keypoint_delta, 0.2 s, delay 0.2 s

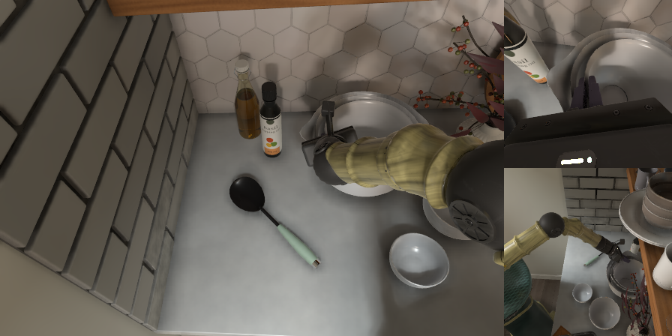R 125 635 530, 10 61 78, 95 -29 11, 6. Camera 778, -7 81 58, 100 8 0

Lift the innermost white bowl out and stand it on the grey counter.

R513445497488489507480497505
